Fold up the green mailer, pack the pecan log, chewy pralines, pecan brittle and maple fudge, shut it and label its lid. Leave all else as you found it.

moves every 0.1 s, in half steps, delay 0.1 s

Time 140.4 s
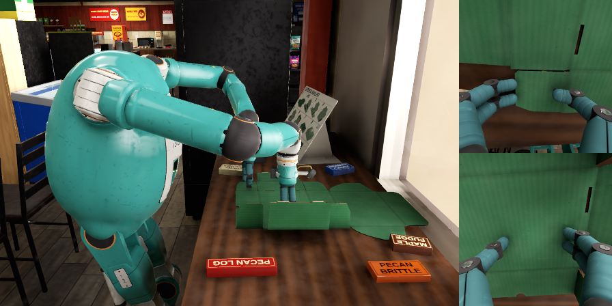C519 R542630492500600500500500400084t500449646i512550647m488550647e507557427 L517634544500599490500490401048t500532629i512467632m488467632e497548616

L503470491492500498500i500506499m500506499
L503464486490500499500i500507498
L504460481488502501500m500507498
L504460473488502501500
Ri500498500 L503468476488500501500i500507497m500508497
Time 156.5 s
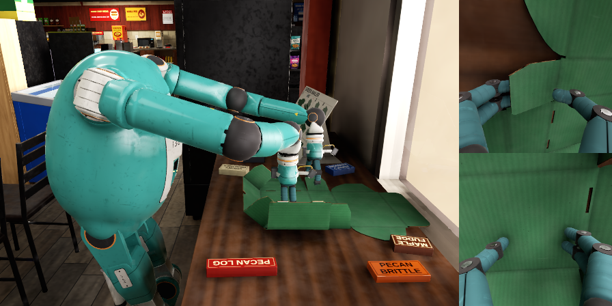C519 R542630493500600500499500400085t500449645i512552647m488549647e507556428 L576633541500596473498473404046t500532629i512469630m488469631e508565583

Ri500499500 Le493528486
Rt500504500m500495500 Le492526484
Rt500508500i500495500m500494500 L502498496t500497500i500503500m500503500e495520482
Rt500510500i500494500 L502476477503500501500t500498500i500502500m500503499e503502483
Rt500507501i500494501m500494501 L503454457506500501500t500490496i500510497m500510497e511484481
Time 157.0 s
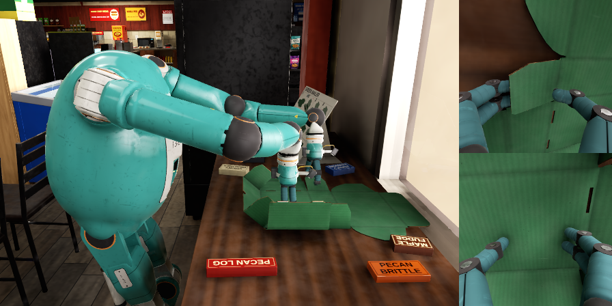C519 R542630493500600500499500400085t500449645i512553646m488550646e507557428 L576632541500596473498473404045t500532629i512470630m488470631e506572580

Rt500505501i500495501m500495501 L504448445510500501500t500484493i500514495m500514495e516474467
Rt500503501i500496501m500496501 L504456437513500501500t500500501i500500501m500500501
Rt500502501m500497501 L504474427514500500500m500494502
Ri500497501 L504498423514500500500t500509504i500491504m500491503
Rt500501501m500498501 L504518423512500499500i500494502m500494502
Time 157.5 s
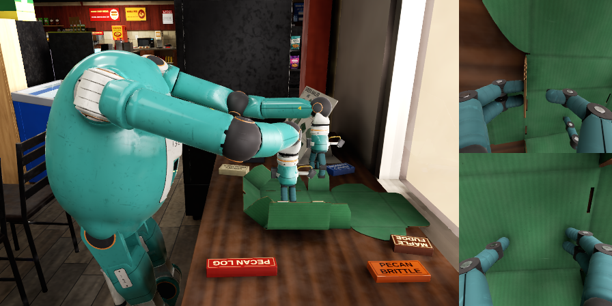C519 R542630493501600500499500400085t500450645i512553646m488551646e507557428 L576621526500598482498482402033t500525628i512475630m488475630e510565569

R497538495 L504532430508500502500m500497501
Rt500502501 L501542448506500501500m500499500
Rm500497501 L501544463m500501499
Rt500504501i500495501m500496501 L500544476i500501499m500502499e487474424
R496538493 L502526484i500502499e491478448
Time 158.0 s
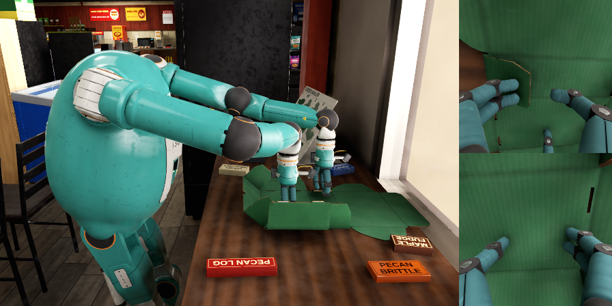C519 R542630493501600501499501400085t500450645i512554646m488551646e507557428 L576628511499599490498490401043t500529629i512469632m488470631e509558547

Rt500505501m500495501 Lm500502500e497492481
Li500502500
Rt500504501m500496501 Li500502500
R497536495t500503501i500496501
Rm500497501
hold
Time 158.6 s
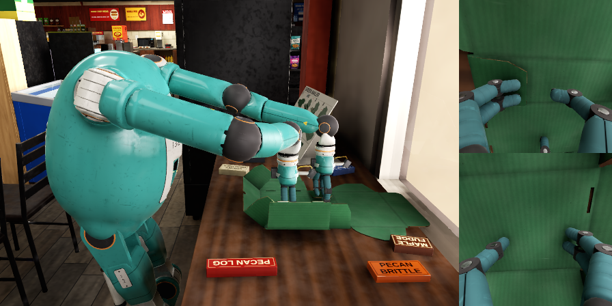C519 R542630493501600501499501400085t500450645i512554646m488551646e507557427 L576631509500599489498489401040t500529629i512472631m488472631e508555540

Rt500502501i500497501
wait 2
Rt500503500i500496501 L506486513506500501500t500499500i500502500m500502500e496472476
Rm500496501 L508470523508500502500t500494498i500506498m500506498e498456468
R496536493 L507474517506500501500t500487495i500511496m500511496e498470482
L502496506t500481491i500516493m500516493e501494497
Rt500503501 Lt500482492i500515494m500515494
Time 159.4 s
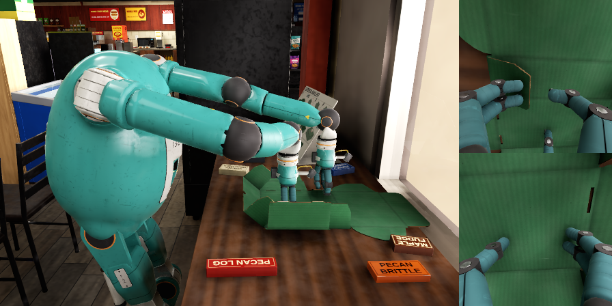C519 R542630493501600500499500400085t500450645i512554646m488551646e507557428 L576627512500600493498493400029t500524628i512477629m488477629e508549536

Rm500497501 Lt500490496i500510497m500510497
Rt500502501i500497501 Lt500513508i500489506m500490506
R496538493
hold
Lm500493502
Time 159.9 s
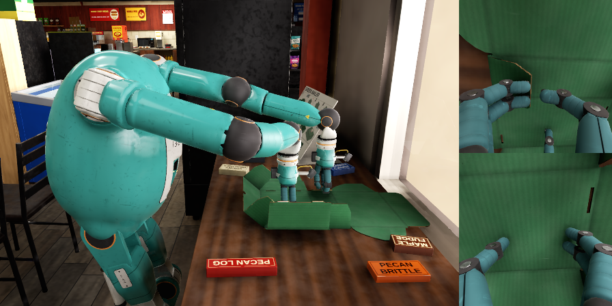C519 R542630493501600500499500400085t500450645i512553646m488551646e507557428 L576626512499600493498493400019t500518628i512482629m488483629e508549536

Rm500498501 Lt500502500i500499500
Lm500497501
Rt500501501 Lm500499500
L504502502m500501500
L509498506
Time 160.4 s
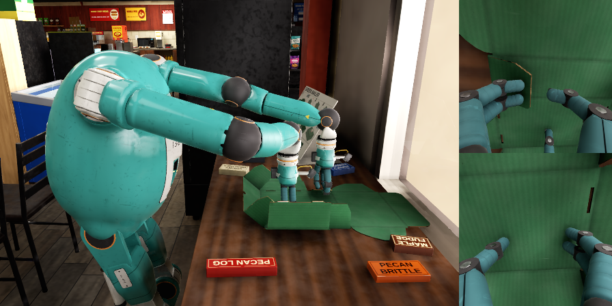C519 R542630493501600500499500400085t500450645i512553646m488551646e507557428 L576627512499600493498493400031t500524629i512477630m488476631e508549536

L514494514
L516490528501498502500e513516544
L515488536e515518555
L510488544504500502500e514522563
L504492548505500504500e511522567
